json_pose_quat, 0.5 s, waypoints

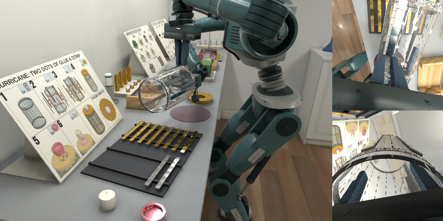R 369 266 157, 50 87 -1, -86 50 10, 82. L 337 287 255, -1 2 -100, 86 -51 -1, 11. Base. Camera 332 1167 459, 6 -92 -40, -100 -6 0
{"right": {"position": [0.369, 0.266, 0.157], "rotation": [0.590, -0.325, 0.632, 0.383], "gripper": 0.082}, "left": {"position": [0.337, 0.287, 0.255], "rotation": [0.009, -0.870, -0.493, -0.001], "gripper": 0.011}, "base": [0.000, 0.000, 0.000]}

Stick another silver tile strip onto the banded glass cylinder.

{"right": {"position": [0.369, 0.266, 0.159], "rotation": [0.594, -0.322, 0.628, 0.386], "gripper": 0.110}, "left": {"position": [0.357, 0.275, 0.246], "rotation": [0.012, -0.868, -0.497, -0.003], "gripper": 0.007}}
